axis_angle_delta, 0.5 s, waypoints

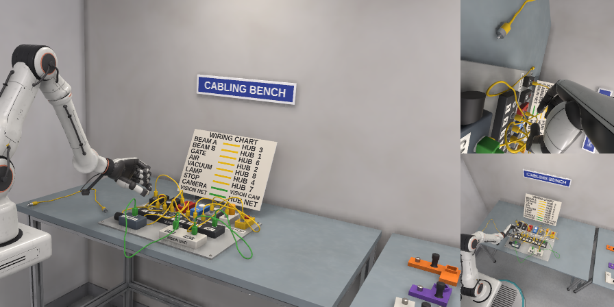R 700 -43 112, 43 -76 -49, 86 50 -3, 14, tips 25 42 155, 24 93 157, 9 62 105, -14 57 93, -30 56 85. Base. Camera -624 -1128 671, 85 48 -22, 50 -87 6

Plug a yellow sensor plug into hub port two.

position: -0.1 0.3 2.3; rotation: 0.43 0.53 -0.73 0.3; gripper: 1.4; thumb: 0.0 0.0 0.0; index: 0.0 -0.1 0.0; middle: 0.0 0.0 0.0; ring: 0.0 0.0 0.0; little: 0.0 0.0 -0.1
base: 0.0 0.0 0.0
